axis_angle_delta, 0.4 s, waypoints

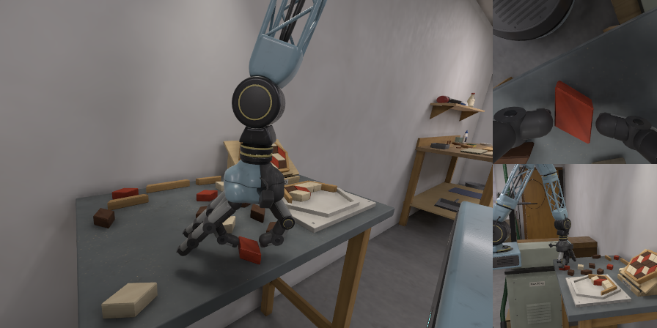R 456 42 26, 0 0 -100, 61 79 0, 40, tips 0 -33 158, 30 124 157, 0 30 160, -30 122 159. Base. Camera 183 343 295, 68 -69 -24, -70 -71 7

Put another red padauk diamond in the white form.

position: 0.0 0.0 -0.4; rotation: -0.08 -0.77 -0.63 0.7; gripper: 4.0; thumb: 0.0 0.1 0.0; index: 0.0 0.0 0.0; middle: 0.0 0.0 0.0; ring: 0.0 0.2 -0.2
base: 0.0 0.0 0.0
